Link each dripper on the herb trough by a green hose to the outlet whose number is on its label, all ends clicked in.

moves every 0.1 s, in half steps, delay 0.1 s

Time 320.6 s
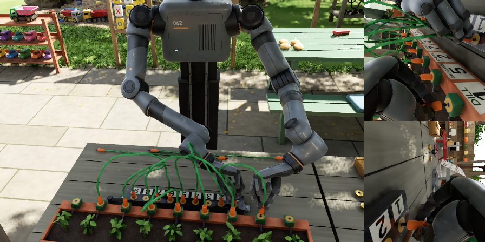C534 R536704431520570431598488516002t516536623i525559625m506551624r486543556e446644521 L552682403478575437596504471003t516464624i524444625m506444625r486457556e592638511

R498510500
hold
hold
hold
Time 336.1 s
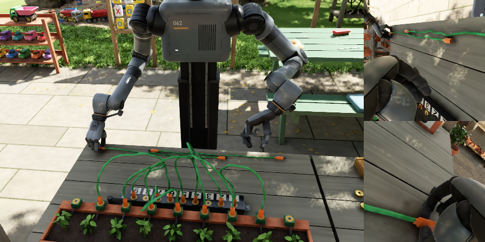C534 R400718518500600499467499406000t516533607i525556608m506544565r487541557e443646619 L559680471483577438585480452030t517477624i526430625m506430624r487460567e619639569

R531432450495496495500
R541428432494494492500
R548426423492492492500
R551424418492492492500
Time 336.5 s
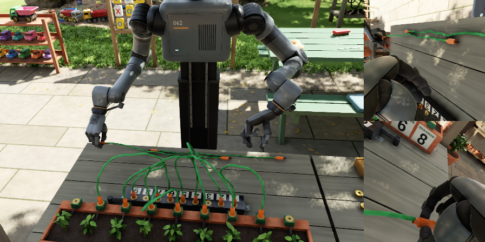C534 R406704508503600496470497405000t516533607i525556608m506545564r487542557e441648616 L560680471483577438585480452030t517477624i526430625m506430624r487460567e619639569

R551424418492492492500
R551424418490492491500
R549424417490492491500
R549424417490494491500e487528420
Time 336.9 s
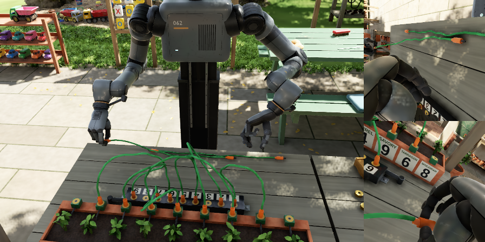C534 R417687490510599490475492403000t516533607i525556608m506545564r487542557e437653605 L560680471483577438585480452030t517477624i526430625m506430624r487460567e619639569

R551424420492494492500e488526415
R551422420491492494500e487520410
R553420427489492493500
R557418438490492491500
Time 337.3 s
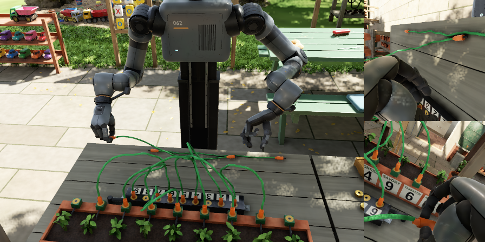C534 R428671473516597484480487403000t516533607i525556608m506545564r487542557e433659587 L560680471483577438585480452030t517477624i526430625m506430624r487460567e619639569

R561410453492492492500 L498500501
R564406464492492492500 L493502504
R565402471490494491500 L484506506
R566402475490494491500 L473508510
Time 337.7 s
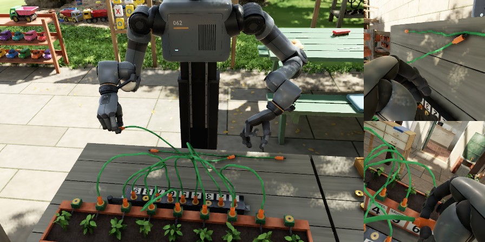C534 R441652461522595479485482403000t516533607i525556608m506545564r487542557e432660570 L559680472483577438585480452030t517477624i526430625m506430624r487460567e618639569

R568400476490492491500 L464510512
R568402476492492492500 L457512514
R563404476492492492500 L455514516
R562408476492492492500 L454514518
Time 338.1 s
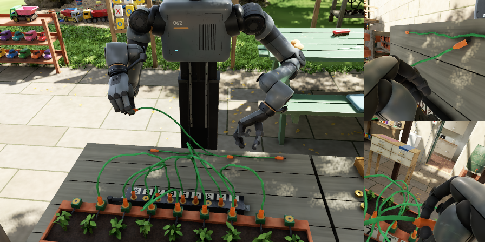C534 R456631456529592474488476404000t516533607i525556608m506545564r487542557e433658552 L552682474483577438585480452030t517477624i526430625m506430624r487460567e617641569

R554418474490492491500 L454514518
R546430474490492491500 L455512516e480520499
R535446476492494492500 L457512514e479520501
R524460477494494492500t505514493r500501500 L462512513
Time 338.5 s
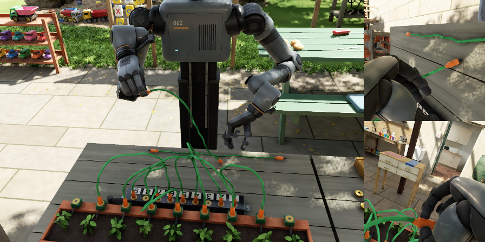C534 R468613450536588469492470405000t516533607i525556608m506545564r487542557e436652536 L542685477483577438585480452030t517477624i526430625m506430624r487460567e613644569

R516472483495496495500 L473508510
R511482490495496497500 L484506506
R505492495 L491502504
hold
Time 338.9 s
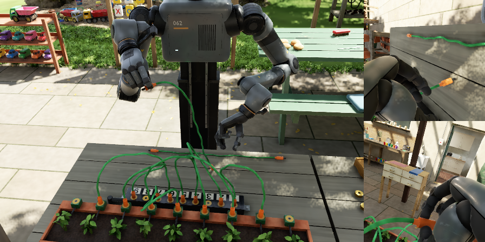C534 R472606446540586467495467406000t516534607i525556608m506545564r486543556e438649530 L536687480483577438585480452030t517477624i526430625m506430624r487460567e611647569

hold
hold
hold
hold
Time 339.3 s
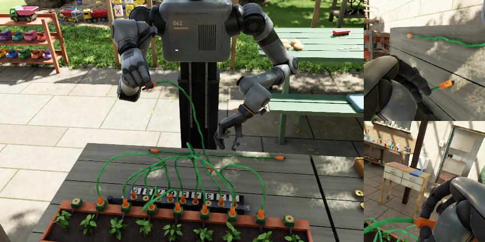C534 R472606446540585467495466406000t516534607i525556608m506545564r486543556e438649530 L535687480483577438585480452030t517477624i526430625m506430624r487460567e610647569

hold
hold
hold
hold
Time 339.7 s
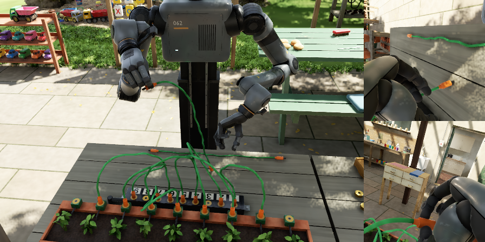C534 R472606446540585467495466406000t516534607i525556608m506545564r486543556e438649530 L535687480483577438585480452030t517477624i526430625m506430624r487460567e611647569

L479514509506500499500
L458530521510498500500
L447538522514498501500
L448542518516498504500e463524491
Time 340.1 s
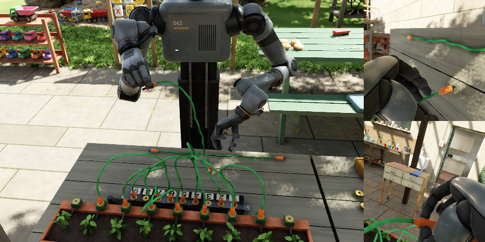C534 R473606446540585467495466406000t516534607i525556608m506545564r486543556e438649530 L531690482483579441586482452030t517477624i526430625m506430624r487460567e608649568

L457546506514498503500e464524487
L468550496512498503500
L481546485510498502500
L488540481508498502500
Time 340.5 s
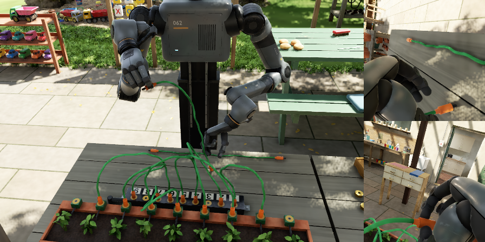C534 R472606446540585467495466406000t516534607i525556608m506545564r486543556e438649530 L522700484483584449587488452030t517477624i526430625m506430624r487460567e601653565

L494528484
L494516490
hold
hold
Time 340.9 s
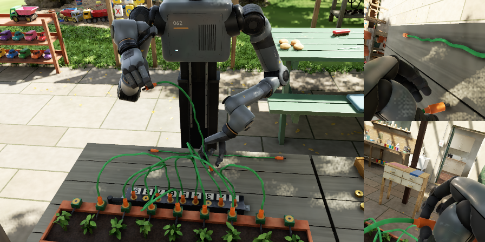C534 R472606446540585467495466406000t516534607i525556608m506545564r486543556e438649530 L520707480483586452587491452030t517477624i526430625m506430624r487460567e599655561

hold
L502500499
hold
L500500498
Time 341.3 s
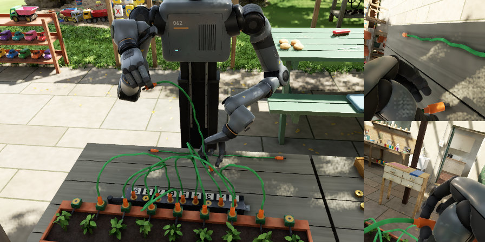C534 R472606446540585467495466406000t516534607i525556608m506545564r486543556e438649530 L520707480483586452587491452030t517477624i526430625m506430624r487460567e599655560

Rt506514494i499487492 L497506495
L494514490t500497500i500503500m500502500
L497514489t500494500i500505500m500505500
L498510491
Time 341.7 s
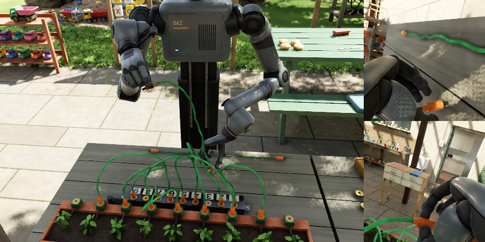C534 R472606446540585467495466406000t517533607i525556608m506545564r486543556e438649530 L520709479483586452587491452028t517476624i525431625m506431624r487460567e598655559

Lt500495500i500505500m500505500
Lt500496500i500505500m500505500
Lt500496500i500505500m500505500
Lt500496500i500505500m500505500
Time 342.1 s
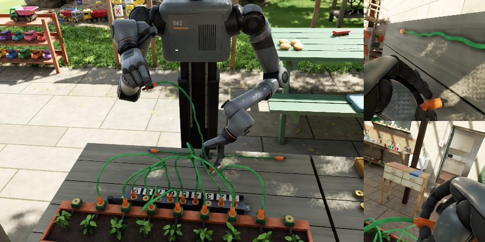C534 R472606446540585467495466406001t517533607i525556608m506545564r486543556e438649530 L519710478483586452587491452015t517469624i525438625m506437624r487460567e597656558

Lt500496500i500505500m500505500
Lt500496500m500505500
Lt500501500i500500499m500505500
Lm500505500
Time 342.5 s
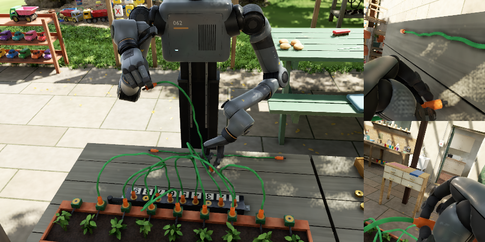C534 R472606446540585467495466406001t517533607i525556608m506545564r486543556e438649530 L519710478483586452587491452009t517467624i525441625m506443625r487460567e597656558

Lt501489497i499507498m500503498r500500499
Lt502478493i499511497m500506496r500500497
Lt501482494i499509498
Lt502482494i499509497r500500497
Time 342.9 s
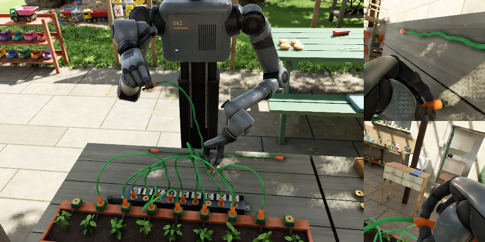C534 R472606446540585467495466406001t517533607i525556608m506545564r486543556e438649530 L519710478483586452587491452006t516465624i524442625m506444624r487460565e598656558

Lt503481493i499510496m500508496r500500497
Li499511496r500500497
Lt503480493m500509496r500500497
Li499511496r500500497
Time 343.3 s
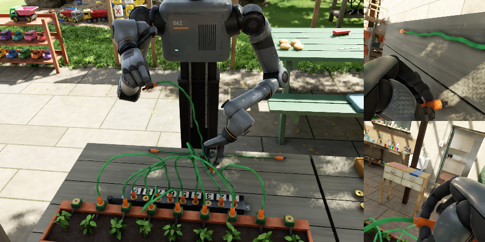C534 R472606446540585467495466406001t517533607i525556608m506545564r486543556e438649530 L519710478483586452587491452005t516465623i524442625m506444624r487460561e598656558

Lt503479492
Li499512496m500509495r500499498
Lt503478492m500510495
R497508503 L500496500498500501500r500499499
R487544511505502497500 L500480500492498500500t503477491i499513495r500499499
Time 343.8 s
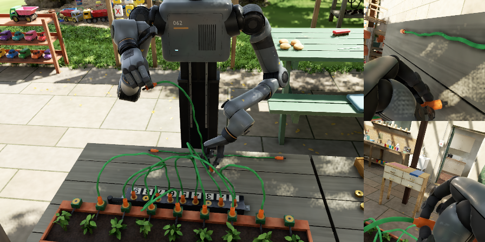C534 R472606446540585467495466406001t517533607i525556608m506545564r486543556e438649530 L519710478483586452587491452005t516465623i524443625m506444624r487459558e598656558

R474582520508502494500 L499460498486496497500t503476491m500511495r500499499
R467604527506500491500 L497440489483494496500i499514495r500499499e496502516
R464610530507500489500e496538608 L493426478481494495500t503476490m500511494r500499499e493504504
R464616530509500490500e494528608 L493412463480494497500t504475490m500512494e491504485
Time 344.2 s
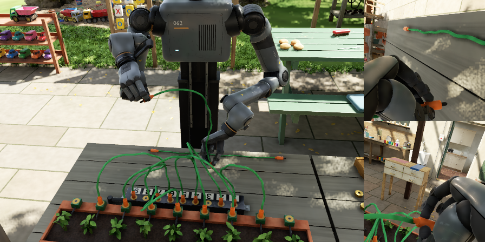C534 R468621450543585470493470405001t517533607i525556608m506545564r486543556e438656544 L519702477485582444588486455005t516464624i524443625m506444625r487458557e598656561

R464616528508500492500 L492402451480494497500t504474490i499515494e489504469
R465618526508500492500e496512598 L491398444481494495500t504474489e486504455
R469618527508500492500e494504589 L489396446481494495500t504473489m500513494e482504446
R476618529510500492500 L484394449480494497500e477502441
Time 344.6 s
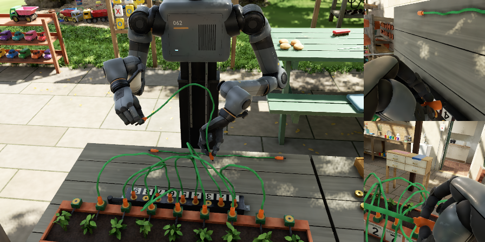C534 R461645456550583475491476403001t517533607i525556608m506545564r486543556e438661566 L518682467490573432590477462004t516464624i524443625m506444625r486457556e596656555

R489616528509502490500 L477394451480494497500e473500434
R506616526509502490500 L470396454480494497500e466498428
R519618525508500492500e513496548 L468396455481494495500e463492423
R525618525508500492500e492490541 L465394456481492495500e458486420
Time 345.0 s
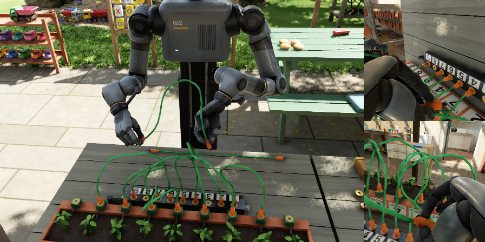C534 R458670462556581480488483402001t517533607i525556608m506545564r486543556e440661581 L513659456495562422590470470004t516464624i524443625m506444625r486457556e590657541

R525618525508500492500e494492533 L463396458480492497500e458480420
R523614524508502492500 L463406464482494498500e460476426
R523608522509502490500 L471418468484496498500e464474436
R521594515509500490500 L481440475488498499500e474480454
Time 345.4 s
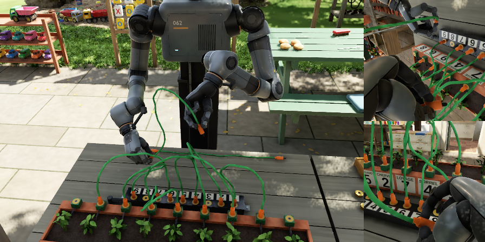C534 R464696468561578485487490401001t517533607i525556608m506545564r486543556e441660588 L506637447501551414591464479004t516464624i524443625m506444625r486457556e581652524

R512578509508500492500 L489462485492498498500
R505560505508500494500 L493482494
R500544502506500493500t504510495i499490494 L496494499
R500526500503500495500t501503499i500497499
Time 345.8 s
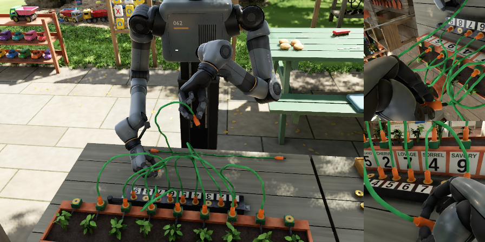C534 R467713471566575489487497401001t518533607i525556608m506545564r486543556e441660587 L503627443503546411591461483004t516464624i524443625m506444625r486457556e577649517

R500514500t500499500i500501500
R500506500t500499500i500501500
R498500500t500499499i500501499
R489492501t500498499i500502499
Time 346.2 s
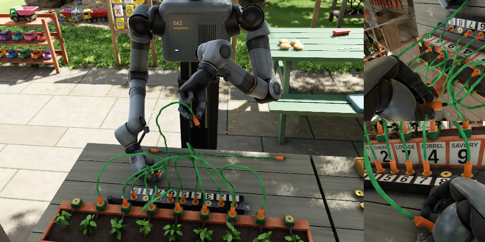C534 R467717471568573490487499401003t518531607i525558609m506545564r486543556e440661586 L503627443503546411591461483004t516464624i524443625m506444625r486457556e577649517

R476482504t500494500i501508500m500499502r500499502
R461470507t500489501i502514500m500500506r500498506
R449458508t500492502i501511501m500499507r500497507
R442448519t500497500m500499507r500498506
